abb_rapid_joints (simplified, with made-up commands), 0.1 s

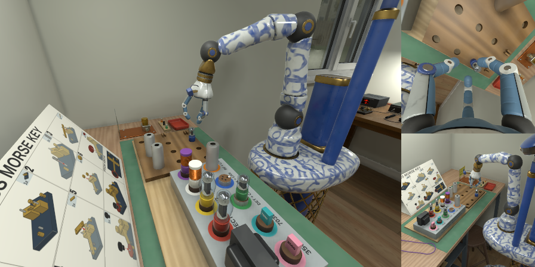R joints -1 1 -17 111 -1 57 66, 450 -115 168, 20 -7 -98, 13 -99 9, 40, tips 0 -28 147, 24 14 146, -25 14 147. Torso joints 577. Base. Camera 704 531 434, -36 -83 -44, -92 39 1
MoveAbsJ [-1.0,0.5,-17.2,110.6,-0.5,56.9,66.2], v10, fine, tool0;
g_MoveTo 40.3;
Set_thumb [0.0,-27.8,146.8];
Set_index [24.3,14.3,146.2];
Set_middle [-24.6,14.2,146.5];
Set_torso [576.9];
Set_base [0.0,0.0,0.0];

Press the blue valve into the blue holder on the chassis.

MoveAbsJ [1.4,6.0,-19.6,106.3,1.5,61.3,78.5], v300, fine, tool0;
g_MoveTo 40.5;
Set_thumb [0.0,-27.9,146.8];
Set_index [24.4,14.4,146.1];
Set_middle [-24.7,14.4,146.5];
Set_base [0.1,0.0,0.0];
